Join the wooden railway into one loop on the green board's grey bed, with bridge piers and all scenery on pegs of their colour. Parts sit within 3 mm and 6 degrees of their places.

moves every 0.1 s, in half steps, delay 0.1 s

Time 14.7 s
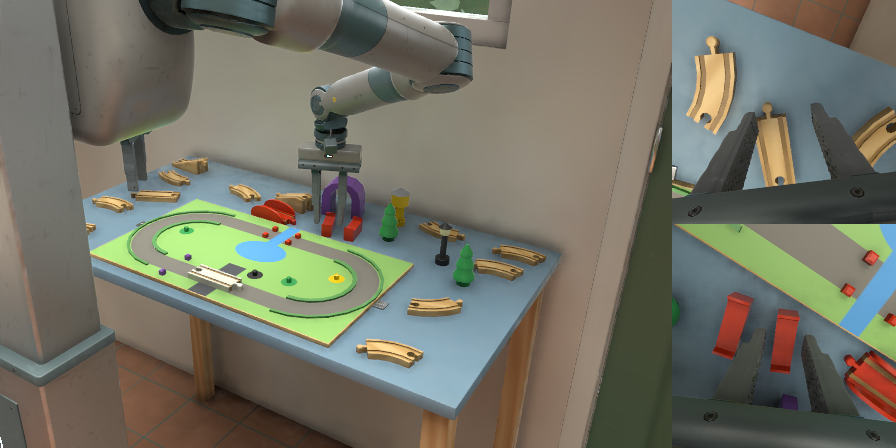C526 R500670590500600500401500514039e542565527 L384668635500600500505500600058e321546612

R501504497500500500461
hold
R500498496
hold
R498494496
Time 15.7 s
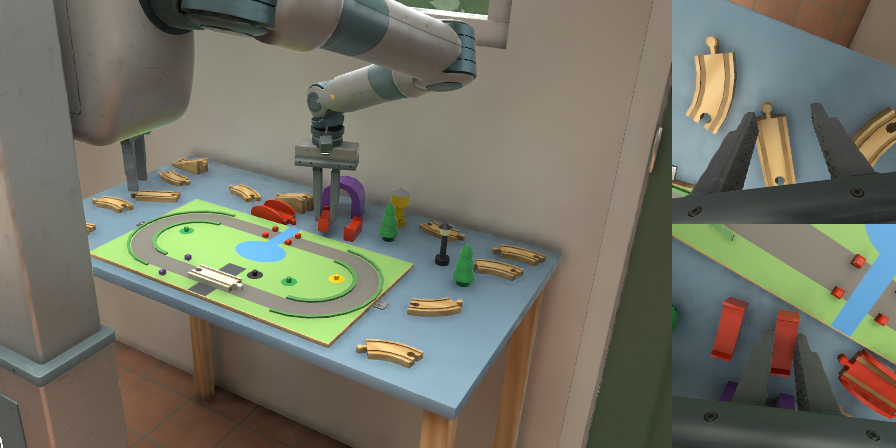C526 R497665587500600501402500521021e545562525 L384668635500600500505500600058e321546612

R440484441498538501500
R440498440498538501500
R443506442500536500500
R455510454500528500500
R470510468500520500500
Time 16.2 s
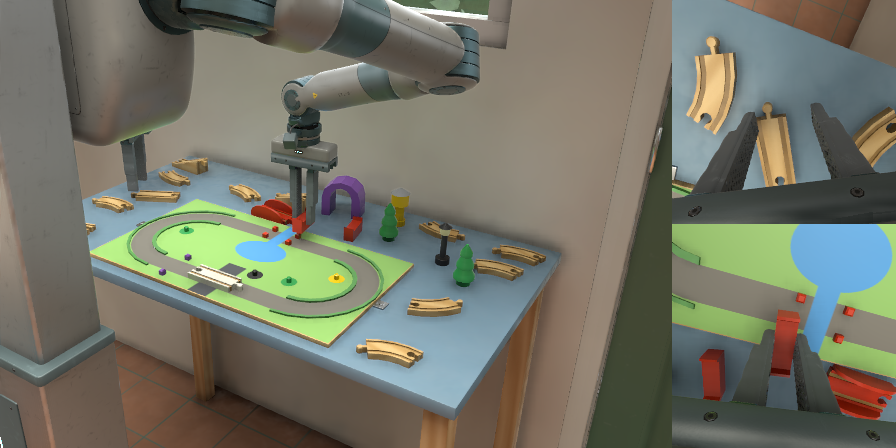C526 R484663576500600500411500546021e545565524 L384668635500600500505500600058e321546612

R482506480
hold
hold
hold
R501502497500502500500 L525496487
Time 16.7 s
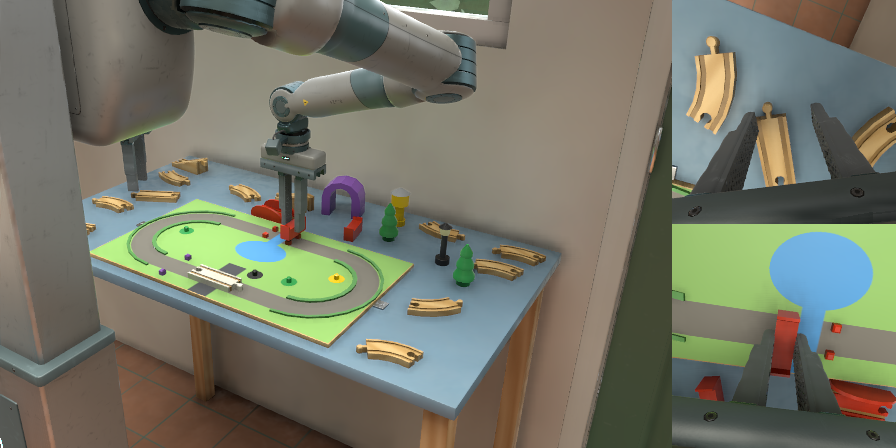C526 R481664573500600500414500551021e544567523 L384668635500600500505500600058e321546612

R499506498 L551498477
R499512498 L569498469500502500500
R502516499 L571502468
R502518499 L551512477e549516517
R501516497 L529522487
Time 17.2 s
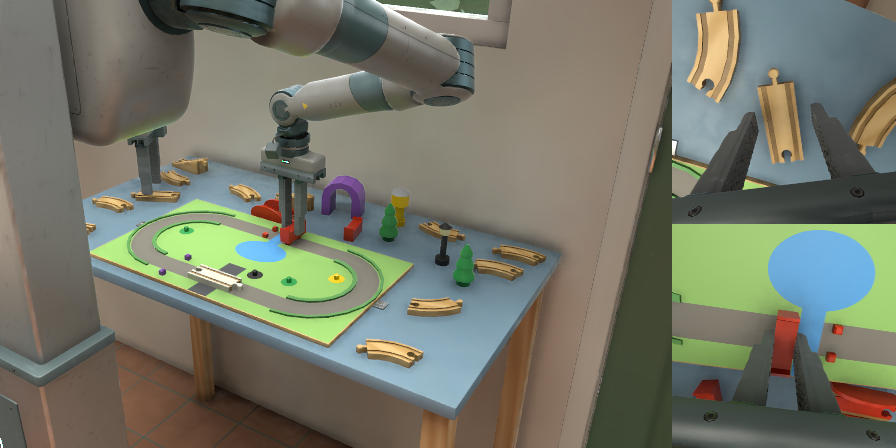C526 R481667573500600500415500552021e543569523 L396668630500600500506500600058e329549615

R498512496 L508524494
R498504496501500502513 L500518496
L498512496
R501492497 L501506497500500500460
R501474497500500500500 L501500497501500502460
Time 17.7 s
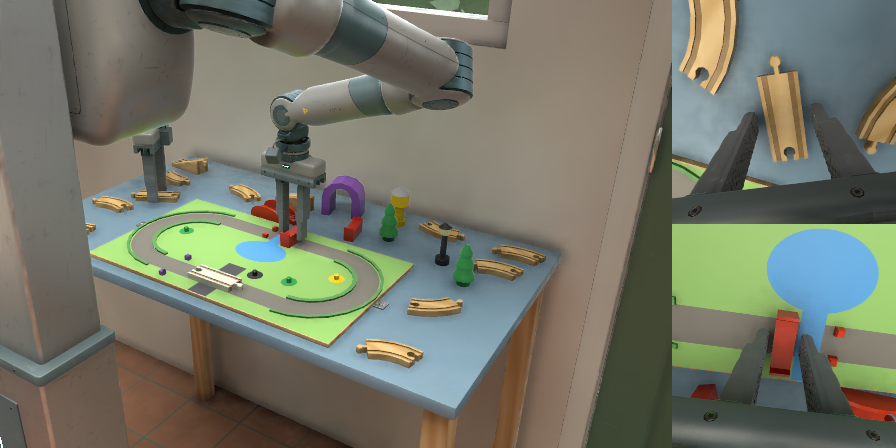C526 R481668573500600500415500552034e543570523 L397673629500600500506500600040e332551615

R502454499 L501496497501500502460
R509446500500506500500
R518452501500512500500 L502494495500502500500
R537464503500522500500 L508484488502510499500
R552476507500532500528 L516472473502522499500
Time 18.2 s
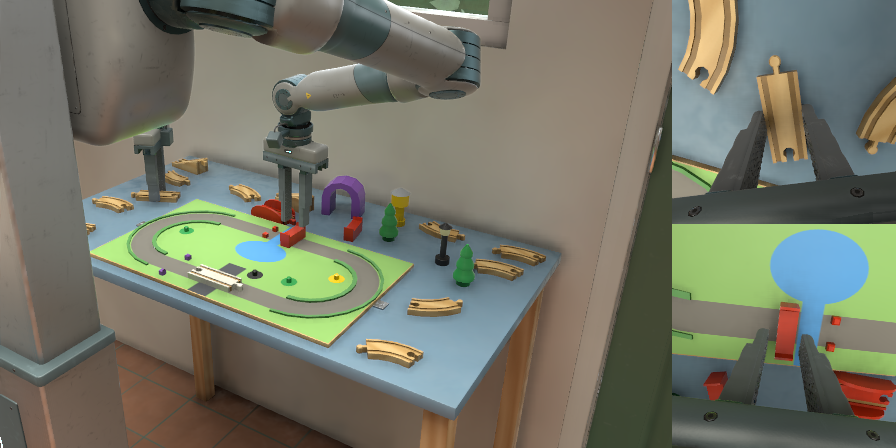C526 R484659574500600500418500557034e547564522 L397672629500600500507500600038e332551615

R563486509500542500500 L531464448500546500500
R573492511500546500500 L547464424500568500500
R576494512500548500500 L561466407500584500500e548486520
R576494512500548500500 L566470398500594500500
R573492511500548500500 L566476393498598501500
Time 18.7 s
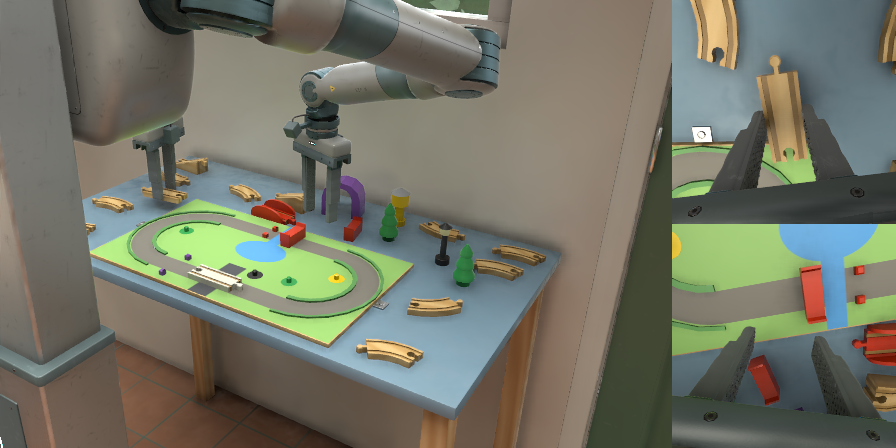C526 R498657576500600500441500580062e553563516 L407665614500600501553499585038e338548618

R574488513500548500500 L567480391498600501500
R574486513500548500500 L567486391498598501500
R576482512500548500500 L567488391500598500500e608500519
R576476512502548499500e519480483 L567490391500598500500e610508514
R576472512501548497500e519478483 L567490391500598500500e605522505
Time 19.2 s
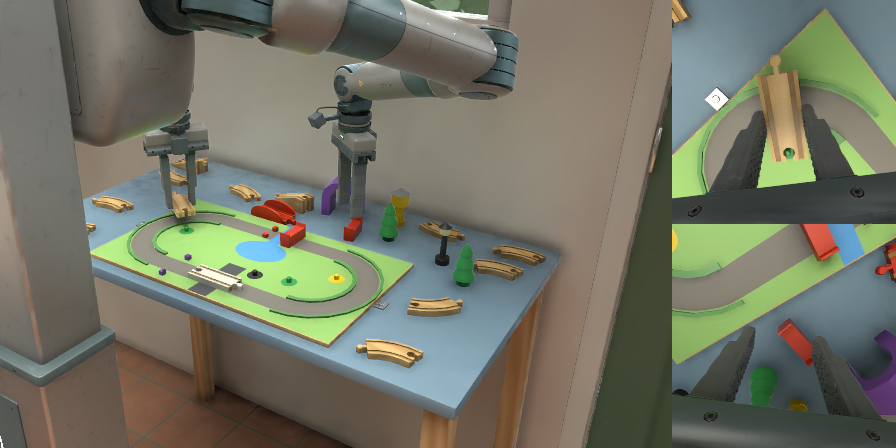C526 R514655579499600500472500596062e557561510 L421662591500600501596500528038e357548622

R574468513501548497500 L567492391498598501500e610524501
R571468512500548500500 L567494391499600498500e623520495
R574468513500548500500 L567494391499600498500e638508490
R574472513500548500500 L567496391499598498500
R574476513500548500500 L566498393500598500500
